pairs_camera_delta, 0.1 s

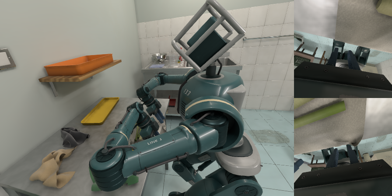R 92 132 840, 56 80 21, 28 -43 86, 30. L 64 220 667, 57 79 22, 27 -43 86, 30. Base. Camera 1330, -10 -90 -42

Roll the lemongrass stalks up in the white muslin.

R: position x=-2 y=-8 z=-4 rotation rx=+0.3 ry=-0.4 rz=+0.8 | L: position x=-3 y=-8 z=-3 rotation rx=+0.3 ry=-0.4 rz=+0.8 | base forward=+0 left=+0 turn_left=+0.0
